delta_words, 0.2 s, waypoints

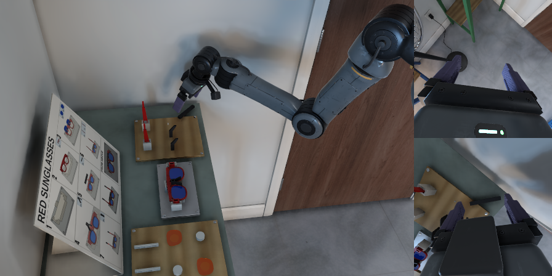R -37 926 1092, -31 93 18, 56 2 83, 94. L 408 865 289, -35 85 39, 78 3 63, 94. Base. Camera 1811, 3 71 70, 100 -4 0

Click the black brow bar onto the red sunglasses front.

R right 5 down 19 near 2 tipnear 5 ccw 1 tipright 3 B500500500
